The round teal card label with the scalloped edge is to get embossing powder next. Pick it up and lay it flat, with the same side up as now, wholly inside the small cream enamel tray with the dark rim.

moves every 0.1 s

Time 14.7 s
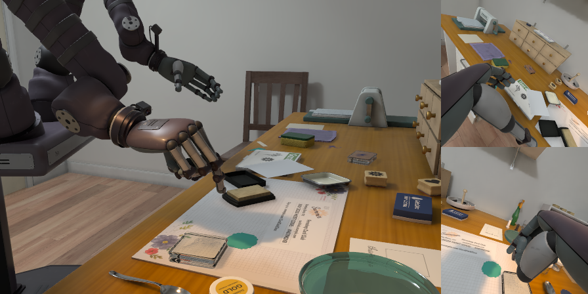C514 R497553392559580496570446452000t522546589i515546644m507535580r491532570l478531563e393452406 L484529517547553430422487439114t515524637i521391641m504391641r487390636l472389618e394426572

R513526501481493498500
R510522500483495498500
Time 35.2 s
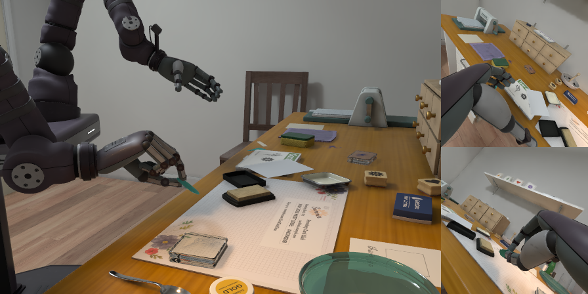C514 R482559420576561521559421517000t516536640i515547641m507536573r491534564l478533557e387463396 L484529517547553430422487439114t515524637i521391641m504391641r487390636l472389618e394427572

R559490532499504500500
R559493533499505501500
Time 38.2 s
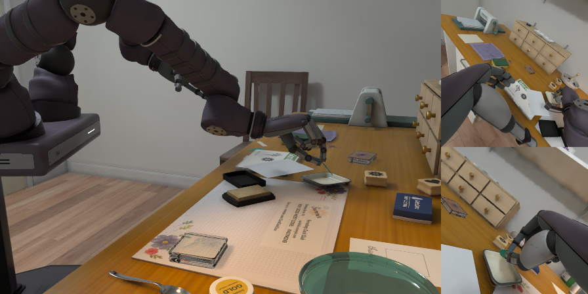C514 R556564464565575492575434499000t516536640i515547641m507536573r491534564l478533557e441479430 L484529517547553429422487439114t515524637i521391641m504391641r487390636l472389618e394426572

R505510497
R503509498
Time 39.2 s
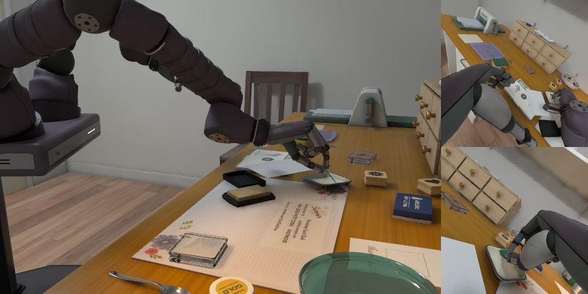C514 R557567463565575492575434499000t516536640i515547641m507536573r491534564l478533557e443482430 L484529517547553429422487439114t515524637i521391641m504391641r487390636l472389618e394426572

hold
hold
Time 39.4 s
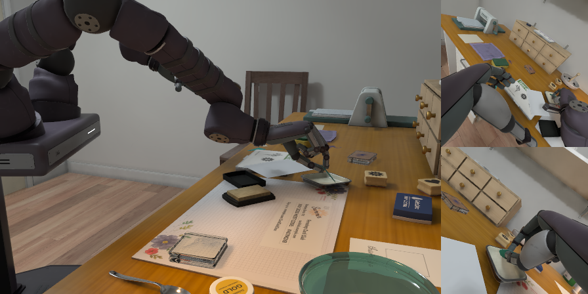C514 R557567463565575492575434499000t516536640i515547641m507536573r491534564l478533557e443482430 L484529517547553429422487439114t515524637i521391641m504391641r487390636l472389618e394426572

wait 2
Rt500502499i500498499
Rt500501500i500499500
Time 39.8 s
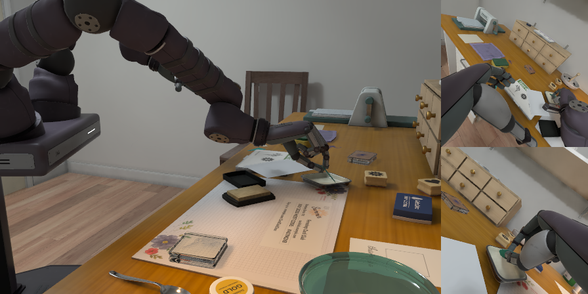C514 R557567463565575492575434499000t516536640i515548641m507536573r491534564l478533557e443482430 L484529517547553429422487439114t515524637i521391641m504391641r487390636l472389618e394426572

Rt500498500i500502500
Rt500496500i500504500
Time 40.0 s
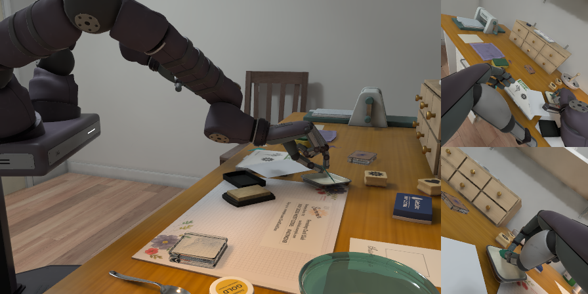C514 R557567463565575492575434499000t516535640i515548641m507536573r491534564l478533557e443482430 L484529517547553429422487439114t515524637i521391641m504391641r487390636l472389618e394426572

Rt500491500i500510500m500500502r500500502l500500501
Ri500508500m500500503r500499504l500499503
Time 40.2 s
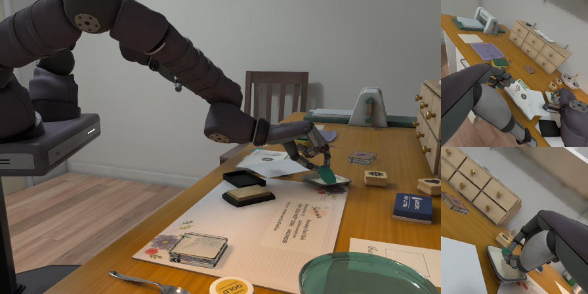C514 R557567463565575492575434499000t516531640i515553641m507535573r491534564l478533557e443482430 L484529517547553429422487439114t515524637i521391641m504391641r487390636l472389618e394426572

Rt500496500m500499504r500499505l500499504
Rm499499504l500499504
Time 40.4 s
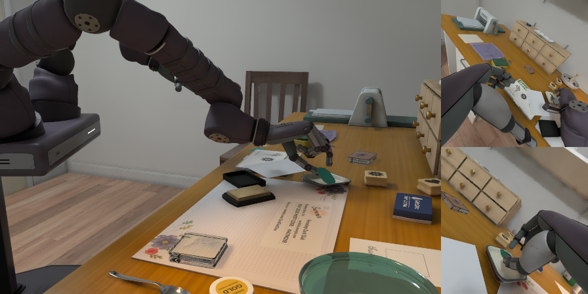C514 R557567463565575492575434499005t516526640i515557641m507535576r491533568l478532560e443482430 L484529517547553429422487439114t515524637i521391641m504391641r487390636l472389618e394426572

Rm499500503
Rm500501502r500500501
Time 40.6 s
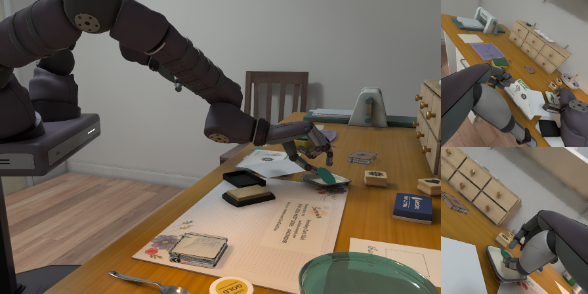C514 R557567463565575492575434499005t516527640i515558641m507534578r491533569l478532562e443482430 L484529517547553429422487439114t515524637i521391641m504391641r487390636l472389618e394426572

Rt499500500
R496499501m500500501
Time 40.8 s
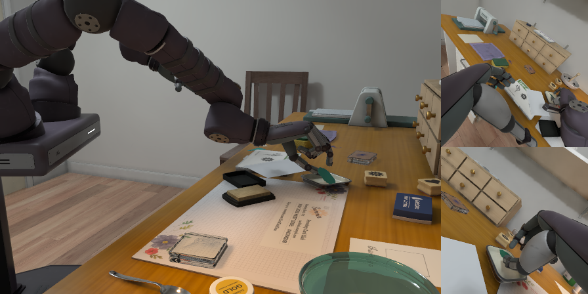C514 R557567463565575492575434499005t516527640i515558641m507535579r491533569l478532562e443482430 L484529517547553429422487439114t515524637i521391641m504391641r487390636l472389618e394426572

R494500501i500499500
R491501501
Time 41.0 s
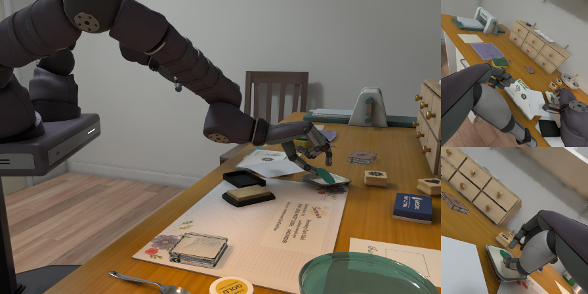C514 R557567463565575492575434499005t515526640i515558641m507535580r491533570l478532562e443482430 L484529517547553429422487439114t515524637i521391641m504391641r487390636l472389618e394426572

R490501501
R488500501
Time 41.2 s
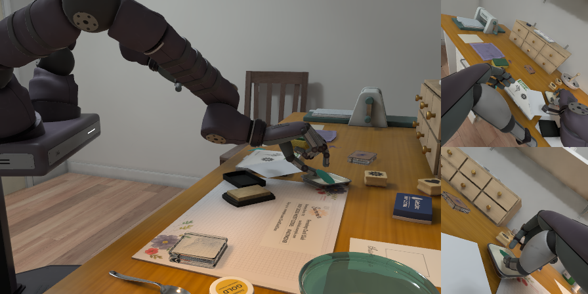C514 R555568464565575492575434499005t515526640i515557641m507535580r491533570l478532562e442482429 L484529517547553429422487439114t515524637i521391641m504391641r487390636l472389618e394426572

R488498501
R488497501
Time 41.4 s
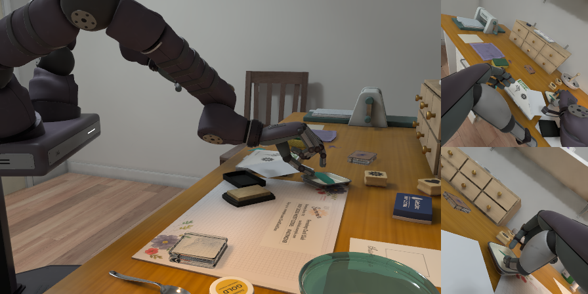C514 R553568464565575492575434499005t515526640i515557641m507535580r491533570l478532562e442481429 L484529517547553429422487439114t515524637i521391641m504391641r487390636l472389618e394426572

R488492501
R488484502
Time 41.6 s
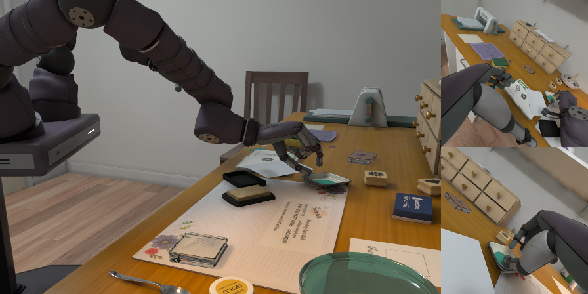C514 R551567464565575492575434499005t515526640i515557641m507535580r491533570l478532562e441480428 L484529517547553429422487439114t515524637i521391641m504391641r487390636l472389618e394426572

R484473502e487478495
R477463502e480468494
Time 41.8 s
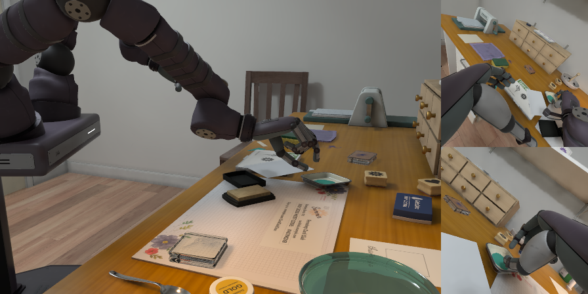C514 R549563464566575492575434499005t515526640i515557641m507535580r491533570l478532562e439476428 L484529517547553429422487439114t515524637i521391641m504391641r487390636l472389618e394426572

R471457502t500489500i499511500e475462494
R467455503t500488500i499512500
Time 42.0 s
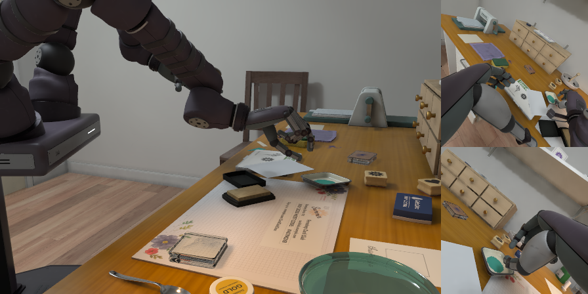C514 R545557464566575492575434498009t515524640i515560641m507535580r491533570l478532562e435470427 L484529517547553429422487439114t515524637i521391641m504391641r487390636l472389618e394426572

R469460503
R474469502
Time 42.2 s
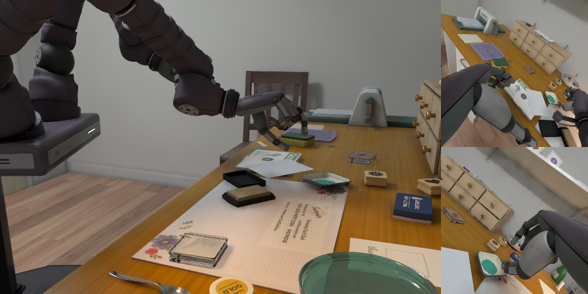C514 R539549465566575492575434499021t515516640i514568641m507535580r491533570l478532562e430463426 L484529517547553429422487439114t515524637i521391641m504391641r487390636l472389618e394426572

R482480502
R490489501
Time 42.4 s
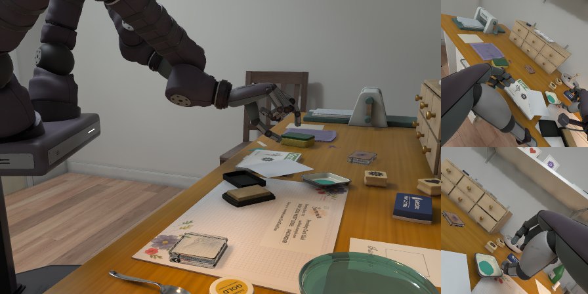C514 R536545465566575492575434499022t515515640i514569641m507535580r491533570l478532562e427459426 L484529517547553429422487439114t515524637i521391641m504391641r487390636l472389618e394426572

hold
hold
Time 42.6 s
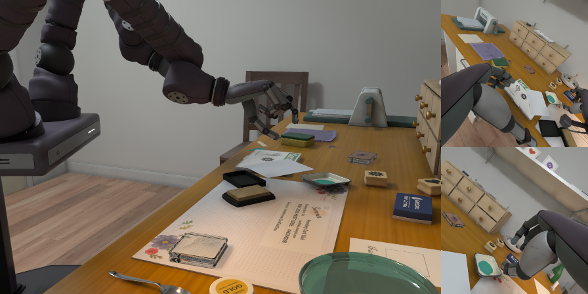C514 R535544465565575492575434498023t515515640i514569641m507535580r491533570l478532562e426458426 L484529517547553429422487439114t515524637i521391641m504391641r487390636l472389618e394426572

hold
hold
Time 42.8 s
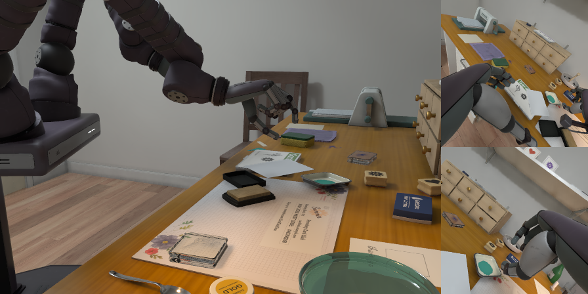C514 R535544465565575492575434499023t515515640i514569641m507535580r491533570l478532562e426458426 L484529517547553429422487439114t515524637i521391641m504391641r487390636l472389618e394426572

hold
hold
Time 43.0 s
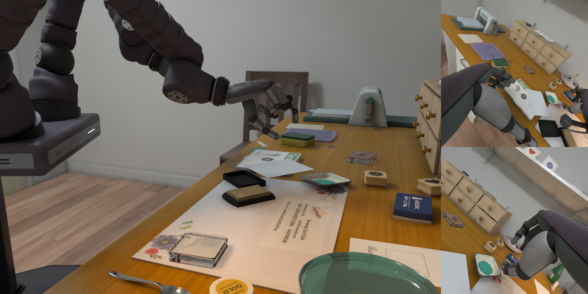C514 R535544465565575492575434499023t515515640i514569641m507535580r491533570l478532562e426458426 L484529517547553429422487439114t515524637i521391641m504391641r487390636l472389618e394426572

hold
hold
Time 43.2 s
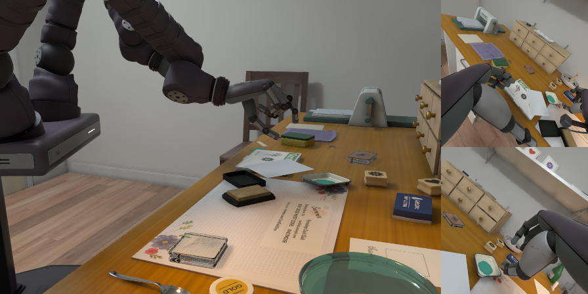C514 R535544465565575492575434499023t515515640i514569641m507535580r491533570l478532562e426458426 L484529517547553429422487439114t515524637i521391641m504391641r487390636l472389618e394426572

hold
hold
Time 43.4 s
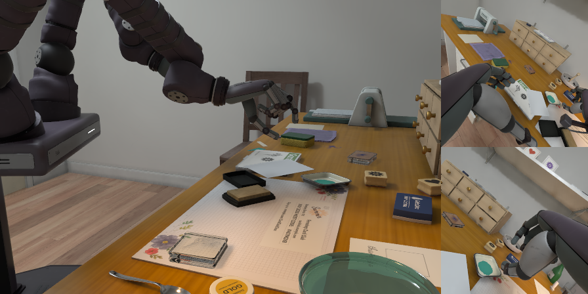C514 R535544465565575492575434499023t515515640i514569641m507535580r491533570l478532562e426458426 L484529517547553429422487439114t515524637i521391641m504391641r487390636l472389618e394426572

done
